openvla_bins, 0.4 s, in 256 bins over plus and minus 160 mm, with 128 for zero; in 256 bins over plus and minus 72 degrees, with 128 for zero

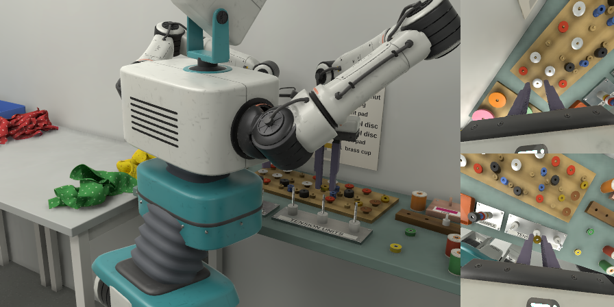R 224 72 1271, 0 94 33, 92 13 -36, 21. L 98 22 1576, -1 95 32, 23 32 -92, 37. Base. Camera 585, 0 -95 -33

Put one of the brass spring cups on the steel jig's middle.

127 139 130 128 128 128 28 128 128 128 128 128 128 73 128 128 128
